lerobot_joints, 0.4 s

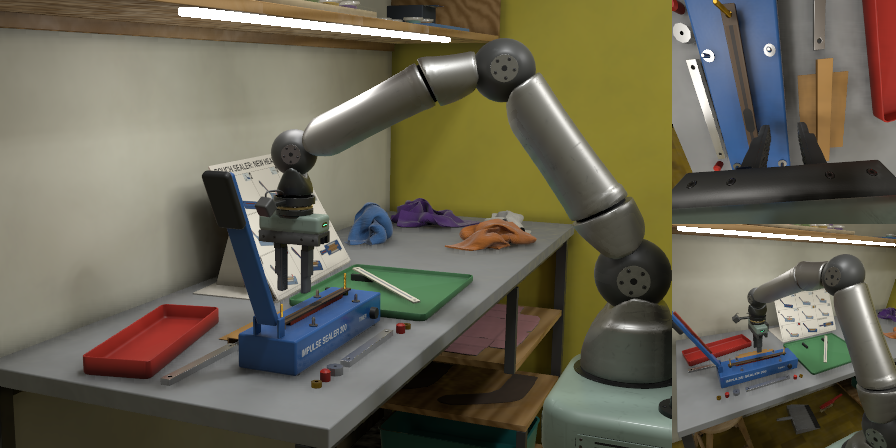R joints -9 28 8 90 -4 62 -72, 570 139 96, 0 0 -100, 100 0 0, 33. Torso joints 388. Camera -116 1472 452, 41 -90 -17, -91 -42 1
{"j1.pos": -8.6, "j2.pos": 28.2, "j3.pos": 8.3, "j4.pos": 90.1, "j5.pos": -4.4, "j6.pos": 61.8, "j7.pos": -72.1, "grip.pos": 30, "t1.pos": 387.7}

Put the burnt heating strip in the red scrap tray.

{"j1.pos": -9.9, "j2.pos": 22.0, "j3.pos": 9.3, "j4.pos": 97.7, "j5.pos": -3.9, "j6.pos": 60.6, "j7.pos": -69.8, "grip.pos": 30, "t1.pos": 387.6}
